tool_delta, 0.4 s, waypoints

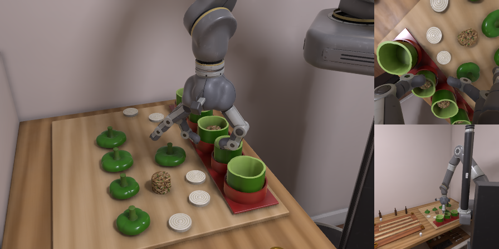R 48 471 727, 2 100 -1, -92 2 39, 46, tips 0 -36 158, 30 124 157, 0 33 160, -30 125 157. Base. Camera 569, 0 50 87, 100 1 0

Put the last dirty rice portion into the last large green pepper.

R594584524496500544501t500500500i500499500m500500500r500500500 B500500500
